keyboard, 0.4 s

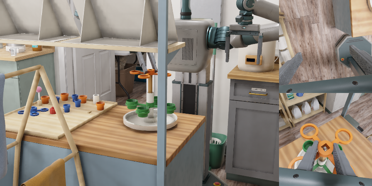R 49 360 1765, 26 70 -67, -93 0 -37, 39. L 473 315 1762, 0 100 0, -91 0 42, 128. Base. Camera 618, 0 26 97, 100 0 0

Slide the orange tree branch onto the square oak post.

R> f23 x39
